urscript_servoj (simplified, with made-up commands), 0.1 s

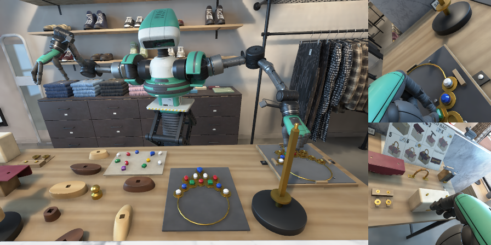R joints 94 83 -52 115 -105 98 -135, 447 -394 311, 0 0 -100, 94 -34 0, 96, tips 15 -12 123, 21 106 124, 4 106 125, -13 107 122, -28 104 102. L joints 57 111 -78 93 109 -25 -7, 368 643 39, 3 0 -100, -96 -29 -2, 0, tips 16 -41 123, 17 -54 124, 6 -44 68, -10 -41 60, -22 -41 54. Torso joints 246. Base. Camera 1066 452 421, -88 -29 -38, -31 95 -3
right: servoj([1.6384, 1.4447, -0.9093, 1.9987, -1.8248, 1.7036, -2.3480])
right: rq_move(0)
right: set_thumb([0.015, -0.012, 0.123])
right: set_index([0.021, 0.106, 0.124])
right: set_middle([0.004, 0.106, 0.125])
right: set_ring([-0.013, 0.107, 0.122])
right: set_little([-0.028, 0.104, 0.102])
left: servoj([0.9927, 1.9357, -1.3649, 1.6203, 1.9025, -0.4451, -0.1166])
left: rq_move(255)
left: set_thumb([0.016, -0.041, 0.123])
left: set_index([0.017, -0.054, 0.124])
left: set_middle([0.006, -0.044, 0.068])
left: set_ring([-0.010, -0.041, 0.060])
left: set_little([-0.022, -0.041, 0.054])
set_torso([0.246])
set_base([0.000, 0.000, 0.0000])

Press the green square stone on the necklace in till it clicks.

right: servoj([1.6417, 1.4411, -0.9074, 1.9991, -1.8251, 1.7091, -2.3466])
left: servoj([0.9960, 1.9500, -1.3527, 1.6281, 1.9071, -0.4772, -0.1208])
left: rq_move(254)
left: set_thumb([0.016, -0.045, 0.122])
left: set_index([0.017, -0.050, 0.123])
left: set_ring([-0.010, -0.040, 0.060])
left: set_little([-0.021, -0.041, 0.054])
set_base([0.000, 0.000, -0.0001])
